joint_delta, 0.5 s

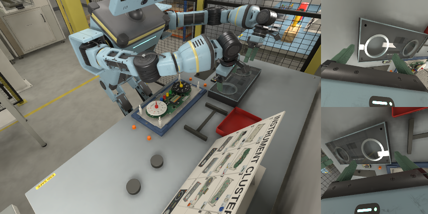R joints 124 -2 -76 49 -85 86 -126, 617 79 108, -1 35 -94, -3 -94 -35, 110. L joints 121 48 -78 64 104 -94 18, 619 354 86, 0 -35 -94, 0 -94 35, 110. Torso joints 344. Base. Camera 847 -611 596, -51 51 -69, 75 65 -6

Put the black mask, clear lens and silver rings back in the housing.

R484486493478493483462501 L500500500499500500499500
